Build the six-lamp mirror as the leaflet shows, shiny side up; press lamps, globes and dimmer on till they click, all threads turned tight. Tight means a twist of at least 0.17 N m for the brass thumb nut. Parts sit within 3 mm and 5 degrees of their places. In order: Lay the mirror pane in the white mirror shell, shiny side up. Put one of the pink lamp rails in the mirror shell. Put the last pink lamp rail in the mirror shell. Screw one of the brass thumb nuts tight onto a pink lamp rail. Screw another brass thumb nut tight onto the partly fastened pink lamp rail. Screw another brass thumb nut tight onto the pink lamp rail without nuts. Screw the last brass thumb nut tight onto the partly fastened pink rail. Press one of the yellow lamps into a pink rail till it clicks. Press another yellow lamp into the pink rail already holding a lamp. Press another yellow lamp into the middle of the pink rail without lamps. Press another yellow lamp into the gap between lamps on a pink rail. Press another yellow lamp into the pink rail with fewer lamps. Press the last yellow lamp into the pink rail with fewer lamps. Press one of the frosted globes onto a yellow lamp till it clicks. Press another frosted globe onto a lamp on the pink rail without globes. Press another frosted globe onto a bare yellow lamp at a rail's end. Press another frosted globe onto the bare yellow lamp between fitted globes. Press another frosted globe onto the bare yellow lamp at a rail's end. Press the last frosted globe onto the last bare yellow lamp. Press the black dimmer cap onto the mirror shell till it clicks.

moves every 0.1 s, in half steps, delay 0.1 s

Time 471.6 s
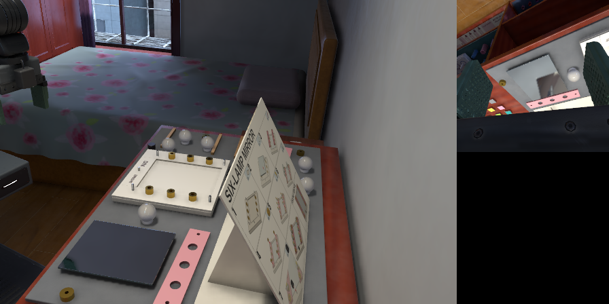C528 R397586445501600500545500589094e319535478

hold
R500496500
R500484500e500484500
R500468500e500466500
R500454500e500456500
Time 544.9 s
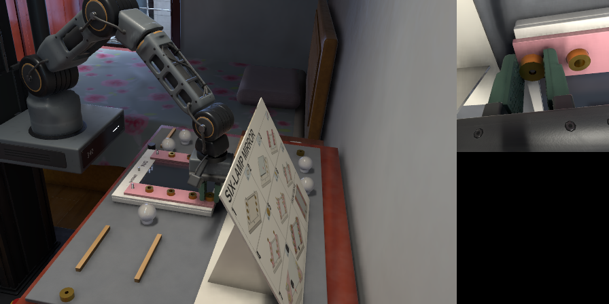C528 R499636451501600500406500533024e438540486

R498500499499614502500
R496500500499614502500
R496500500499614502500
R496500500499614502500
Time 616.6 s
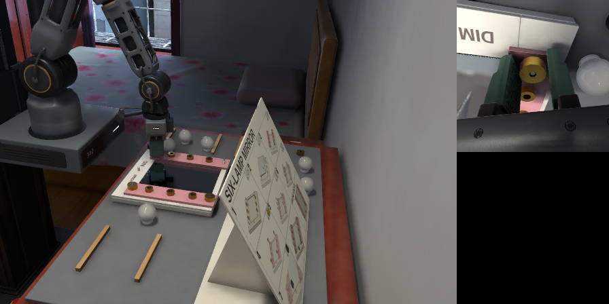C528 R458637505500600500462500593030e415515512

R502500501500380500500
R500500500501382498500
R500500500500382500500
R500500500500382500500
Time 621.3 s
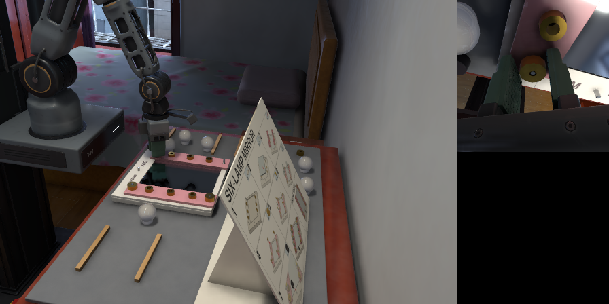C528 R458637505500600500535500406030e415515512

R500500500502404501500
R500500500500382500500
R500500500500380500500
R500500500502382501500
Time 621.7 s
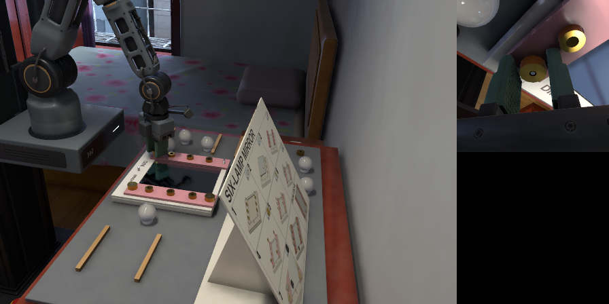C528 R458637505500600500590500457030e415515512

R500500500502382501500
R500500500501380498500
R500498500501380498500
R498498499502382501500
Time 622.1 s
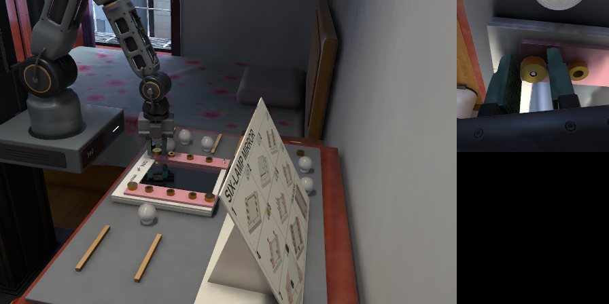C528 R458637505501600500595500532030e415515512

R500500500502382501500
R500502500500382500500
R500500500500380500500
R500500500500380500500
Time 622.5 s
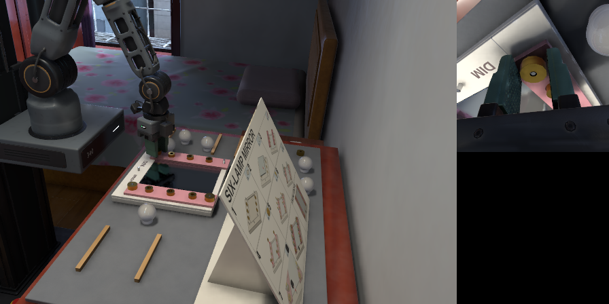C528 R458637505500600500526500596030e415515512

R500500500502382501500
R500500500502380501500
R500500500501380498500
R500500500501382498500
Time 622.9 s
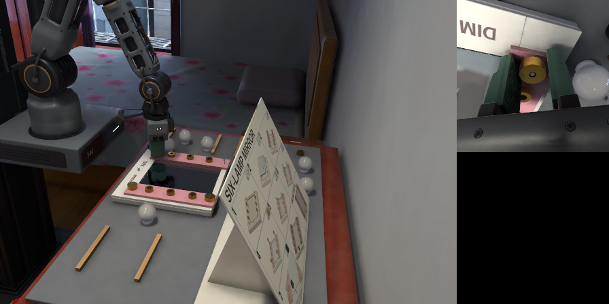C528 R458637505500600500443500582030e415515512

R500500500500382500500
R500500500500380500500
R500500500500380500500
R500498500500382500500
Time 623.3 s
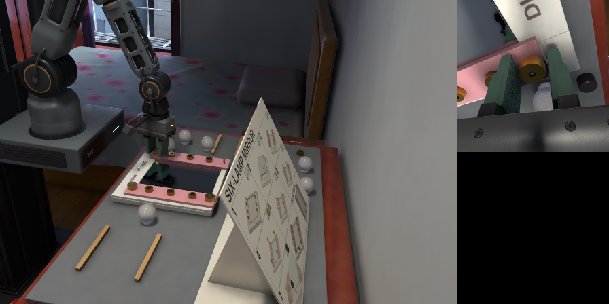C528 R458637505500600500402500520030e415515512

R500500500502382501500
R500500500502382501500
R501500498500388500485
R500500500501428498500
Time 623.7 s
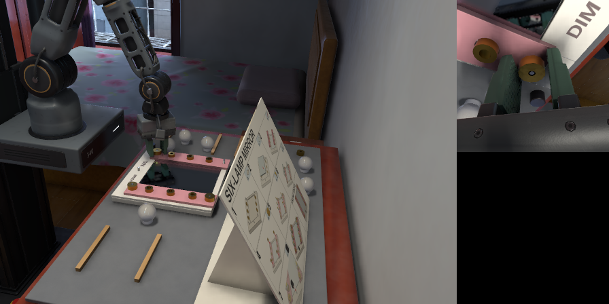C528 R458637505500600500428500431030e415515512

hold
R500500500500496500500
hold
hold
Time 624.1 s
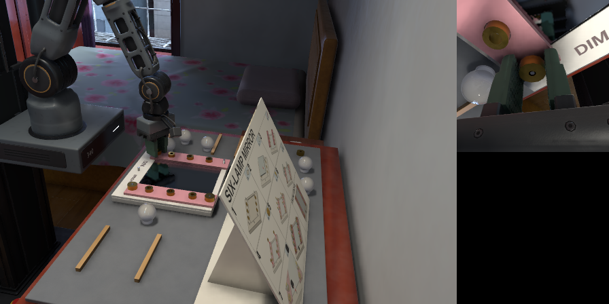C528 R458637505500600500436500423024e415515512

hold
hold
R500500500500550500500
R500500500500598500500
R498500499499618502500
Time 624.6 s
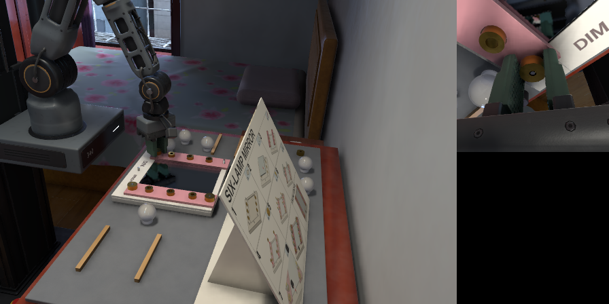C528 R458637505500600500414500449024e415515512

R498500499499618502500
R498500499499618502500
R498500499499618502500
R498500499499620502500
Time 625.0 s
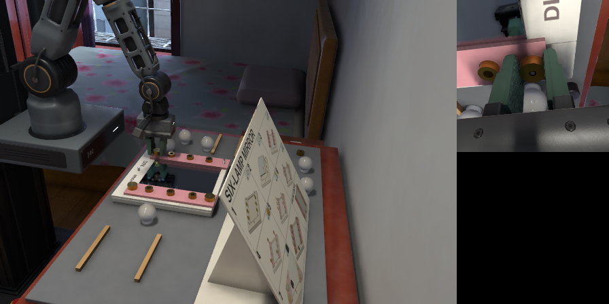C528 R459637505501600500405501533024e415515512

R498500499499620502500
R498500499499618502500
R498500499499618502500
R498500499499618502500
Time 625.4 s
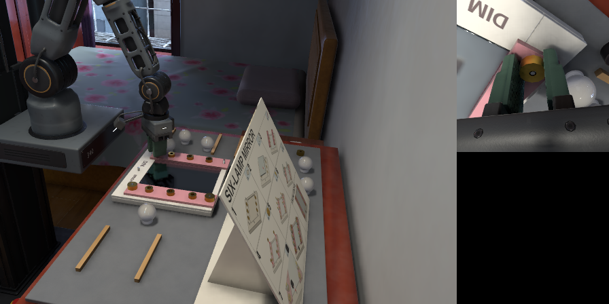C528 R459637505501600500475500597024e415515512

R497500501499618502500
R497500501499620502500
R497500501499620502500
R497500501499620502500
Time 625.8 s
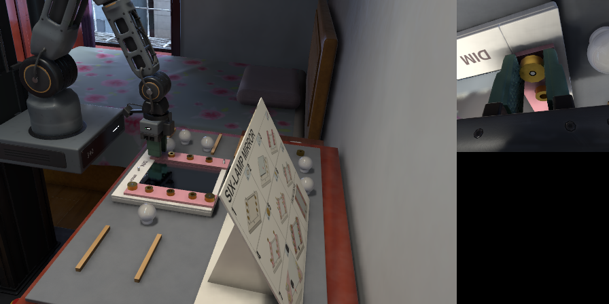C528 R459637505501600500549500587024e415515512

R497500501499618502500
R497500501499618502500
R497500501499618502500
R497500501499618502500
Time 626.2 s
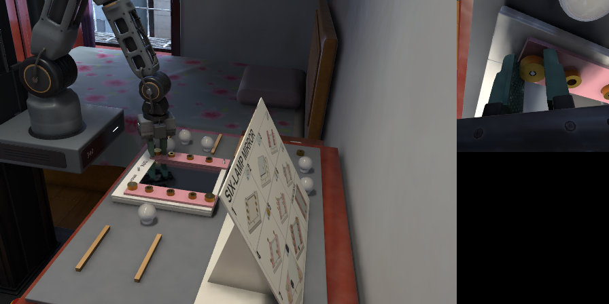C528 R459637505501600500598499519024e415515512

R497500501499620502500
R499500502499620502500
R499500502499618502500
R499500502500618500500
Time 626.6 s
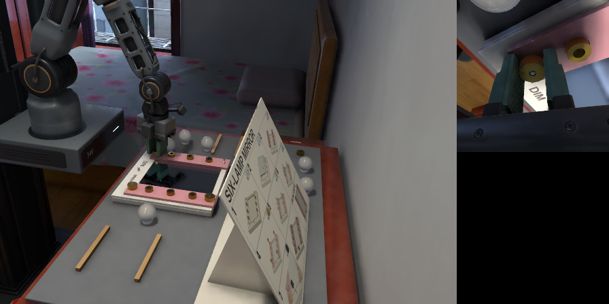C528 R458637505500600500570499429024e415515512

R499500502500612500510
R500500500500570500506
R500500500500526500500
hold
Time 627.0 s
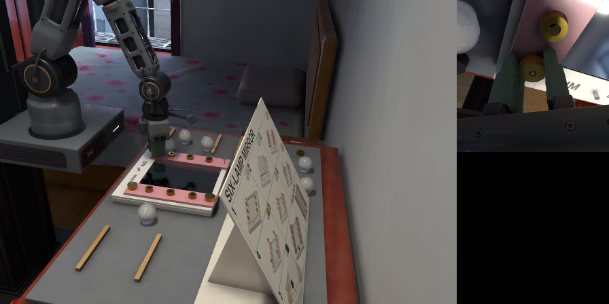C528 R458638505500600500535500406031e415515512

R500498500500500500500
hold
R500500500
hold
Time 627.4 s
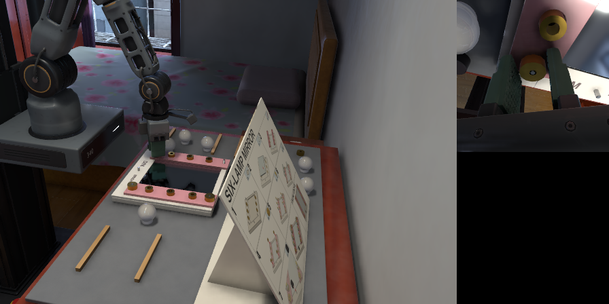C528 R458637505500600500535500406030e415515512

hold
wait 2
R500500500500452500500
R500500500500404500500
R500500500502384501500
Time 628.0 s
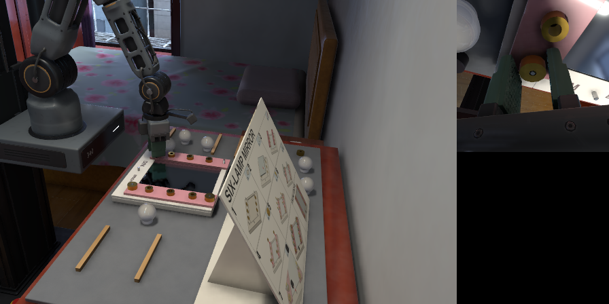C528 R458637505500600500556500417030e415515512

R500500500502382501500
R500500500500380500500
R500500500501380498500
R500500500502380501500
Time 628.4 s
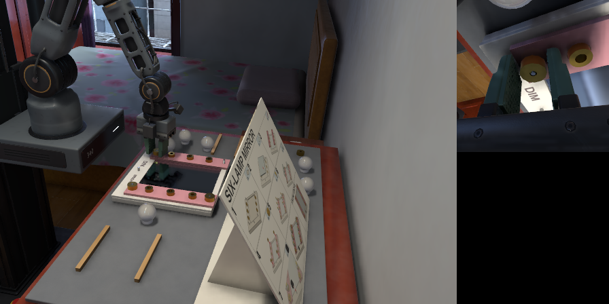C528 R458637505500600500599500488030e415515512

R500500500502380501500
R500500500500382500500
R500498500501382498500
R500498500502380501500
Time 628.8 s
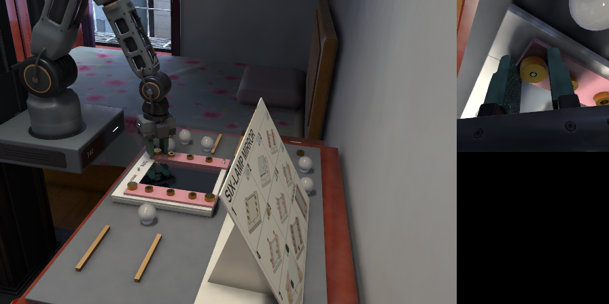C528 R458637505500600500565500576030e415515512

R500500500500380500500
R500502500500380500500
R500500500500382500500
R500500500502382501500
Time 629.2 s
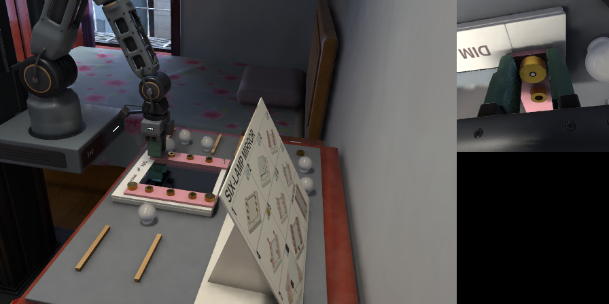C528 R458637505500600500494500600030e415515512

R500500500502382501500
R500500500500382500500
R500500500501380498500
R500500500500382500500
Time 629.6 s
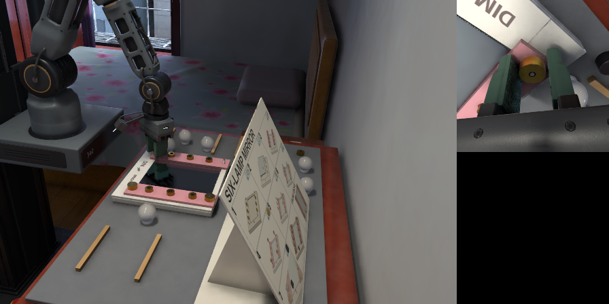C528 R458637505500600500420500560030e415515512

R501500498500382500500
R500500500502380501500
R498500499502380501500
R500500500500380500500
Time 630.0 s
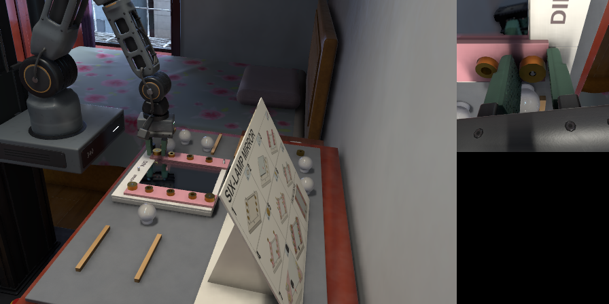C528 R458637505500600500403500476030e415515512

R500500500501390498485
R500498500501430498500
R500498500500474500500
R500500500
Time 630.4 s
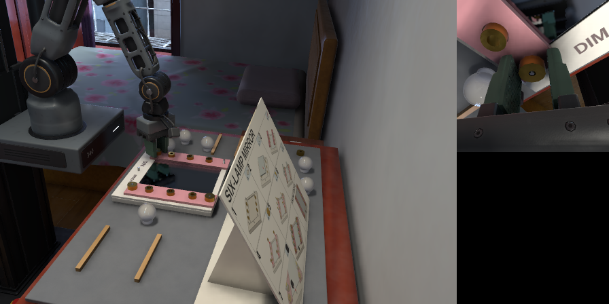C528 R458637505501600500436500423030e415515512

hold
hold
hold
hold
R500500500500546500500
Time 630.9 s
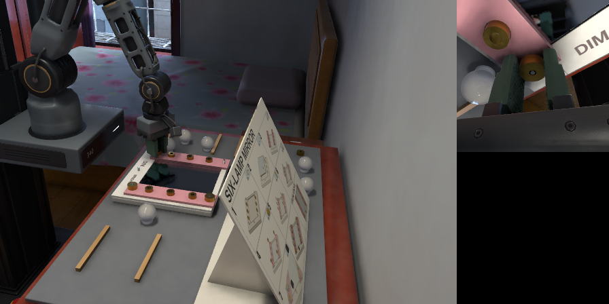C528 R458637505500600500436500423024e415515512

R500502500500592500500
R500502500500614500500
R498500499500614500500
R498500499500614500500
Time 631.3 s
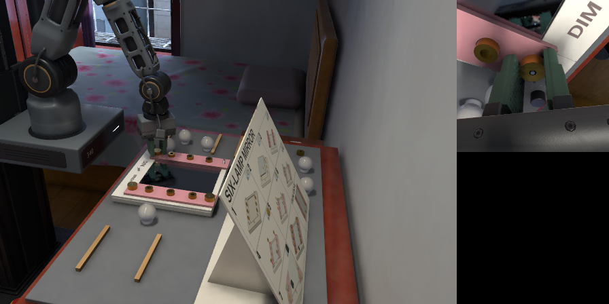C528 R458637505500600500401500487024e415515512

R498500499499614502500
R498500499499614502500
R498500499499616502500
R498500499499616502500
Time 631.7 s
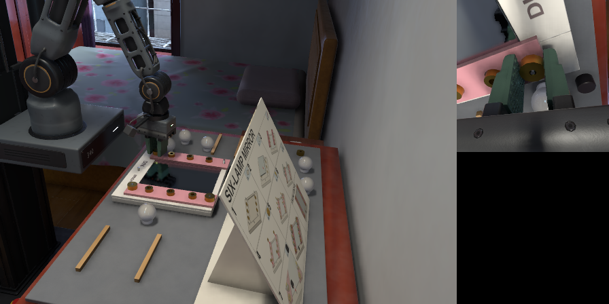C528 R459637505500600500417500556024e415515512

R498500499499614502500
R498500499499612502500
R498500499499614502500
R497500501499616502500
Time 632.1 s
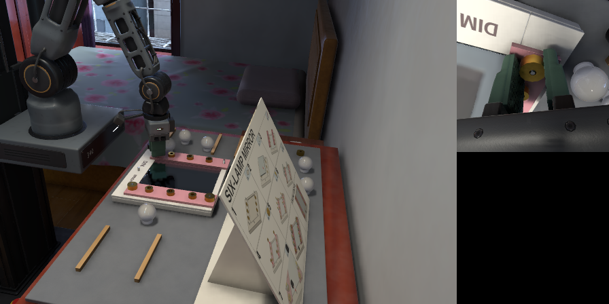C528 R459637505501600500487500599024e415515512

R497500501499614502500
R497500501499614502500
R497500501499614502500
R497500501499614502500
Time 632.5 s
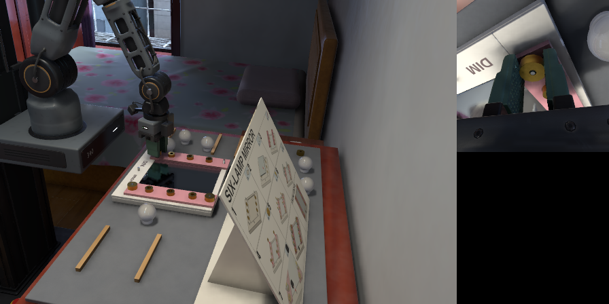C528 R459637505501600500565499576024e415515512

R497500501499614502500
R497500501499614502500
R497500501499614502500
R499500502499614502500
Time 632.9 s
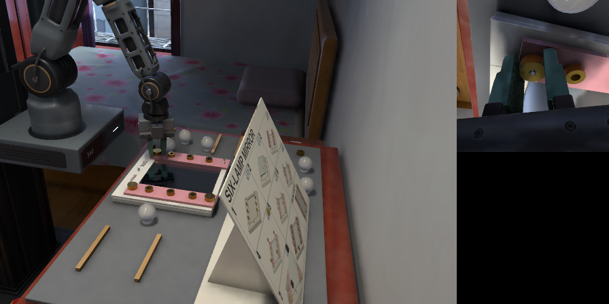C528 R459637504501600500600499503024e415515512

R499500502499606502500
R499500502499568502500
hold
R499500502502506501500
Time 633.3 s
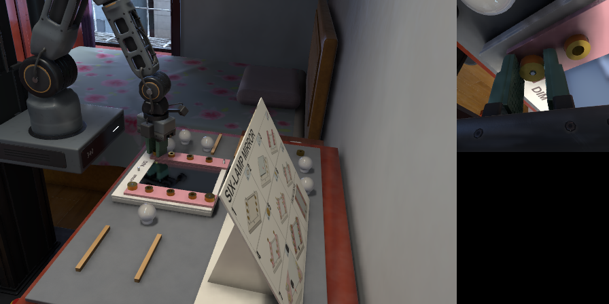C528 R458637505500600499584499446024e415515512

hold
hold
R499500502500502500510
R499500502500502500506
hold
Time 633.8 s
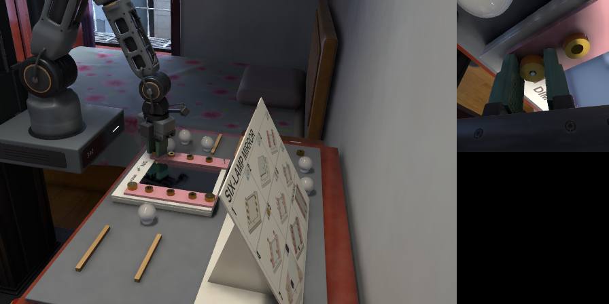C528 R458637505501600500584499445024e415515512

hold
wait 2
R501500498
hold
hold
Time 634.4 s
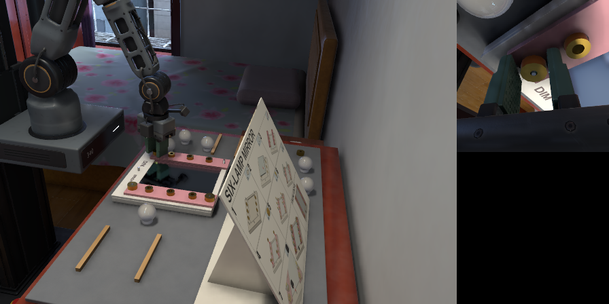C528 R458638505500600500583500445030e415515512

hold
R500488500
R506476501500502500508
R540476511507508497500
R582482520511516493500
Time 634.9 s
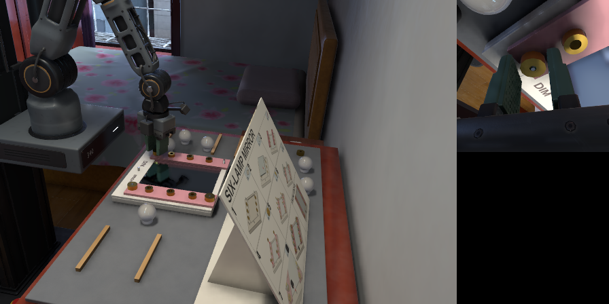C528 R460634505501600500583500444030e414515513

R614490525515520488500
R628496529516524486500
R635500529517526484500
R637500530515526483500
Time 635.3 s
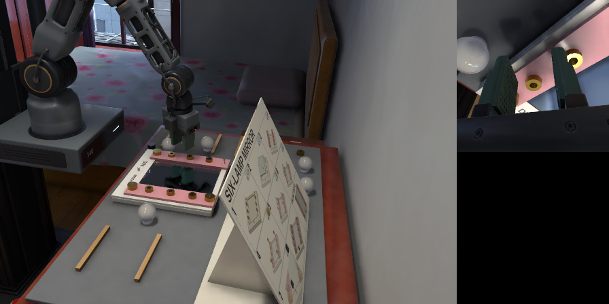C528 R484632511510599510573500431038e425521513

R637500530513524482500
R637500530514524481500
R638500528514526481500
R638500528513526480500
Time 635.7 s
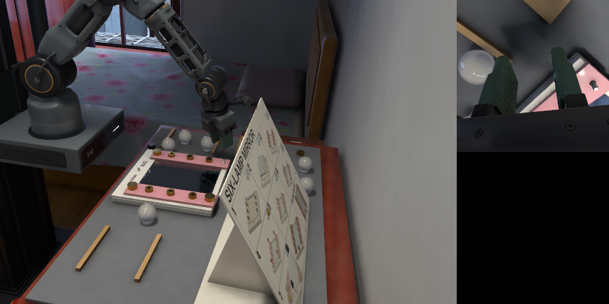C528 R512632517524595518559500419038e438531514

R638500528511526479500
R638500528511524479500
R638498528511524479500
R631500527508524479500
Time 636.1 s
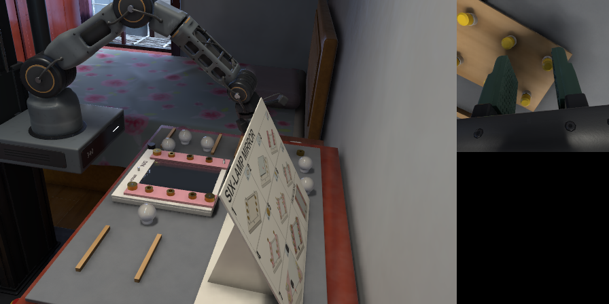C528 R541632523540590520544500410038e450546516

R604504522506520483500
R573508515504516486500
R547508508502510489500
R532506506502506492500
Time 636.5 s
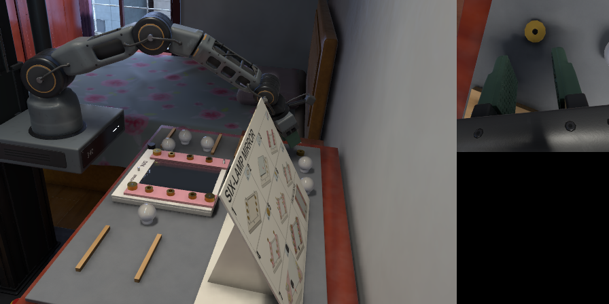C528 R561633528551584517531500405038e457560519

R517502503
hold
hold
hold
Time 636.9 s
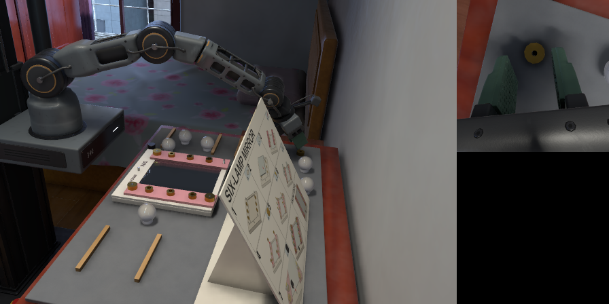C528 R564633528554583517530500405038e458562519

R509516501498506499500
R517530506498510499500
R521538508
R520532505
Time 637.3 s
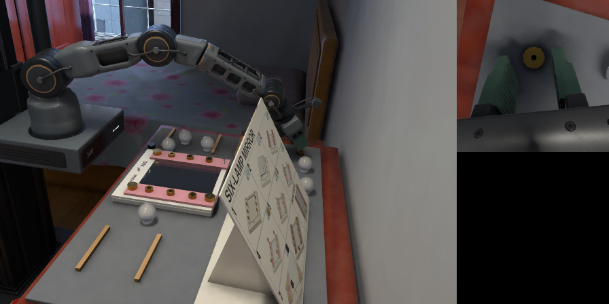C528 R566637529555583514526500403038e460568520

R515524502
R511516502500500500477
hold
hold
